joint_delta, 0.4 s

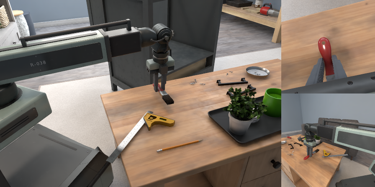R joints 40 97 5 -91 -86, 527 -370 481, 7 7 -100, 72 -69 0, 23. Torso joints 216. Camera -276 -731 994, 74 42 -52, 47 -88 -5

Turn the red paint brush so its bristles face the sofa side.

R500499500500500490 T456
